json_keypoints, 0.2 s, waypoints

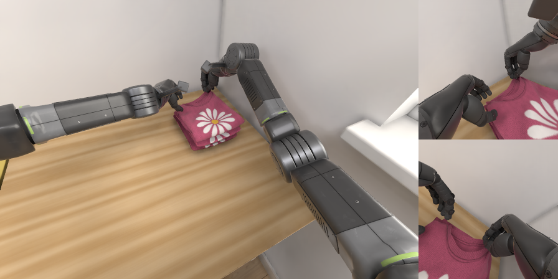R 772 -131 96, 15 12 -98, 92 35 18, 0, tips 15 47 122, 21 54 125, 3 54 125, -13 49 122, -28 51 109. L 707 -21 93, 32 -41 -85, -94 -2 -34, 35, tips 15 -22 124, 21 -71 126, 4 -71 125, -12 -73 122, -28 -74 109. Base. Camera 166 -16 478, 67 -14 -73, -18 -98 3
{"right": {"points": [753.6, -144.6, 213.6, 762.8, -134.3, 94.0, 781.2, -127.3, 97.7], "thumb": [15.3, 46.8, 121.6], "index": [20.8, 54.2, 125.4], "middle": [3.3, 54.3, 125.3], "ring": [-12.5, 49.3, 121.9], "little": [-27.6, 50.7, 109.2]}, "left": {"points": [668.5, 28.4, 195.1, 681.8, -21.5, 83.4, 733.0, -20.2, 102.2], "thumb": [15.1, -21.8, 124.2], "index": [20.9, -71.3, 125.6], "middle": [3.8, -71.5, 125.3], "ring": [-12.3, -72.6, 121.9], "little": [-27.7, -73.9, 109.5]}, "base": [0.0, 0.0, 0.000]}

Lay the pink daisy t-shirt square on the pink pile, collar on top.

{"right": {"points": [753.3, -145.1, 214.4, 767.0, -133.6, 95.4, 785.2, -126.7, 99.8], "thumb": [17.7, 59.0, 116.3], "index": [20.0, 43.3, 121.1], "middle": [4.3, 49.3, 122.8], "ring": [-12.5, 49.2, 121.9], "little": [-27.5, 51.1, 109.2]}, "left": {"points": [668.4, 28.6, 201.5, 681.0, -19.6, 88.9, 732.4, -19.4, 107.9], "thumb": [14.8, -21.7, 124.3], "index": [20.8, -71.9, 125.6], "middle": [3.8, -72.3, 125.3], "ring": [-12.3, -72.7, 121.9], "little": [-27.6, -74.5, 109.4]}, "base": [0.0, -0.2, 0.000]}
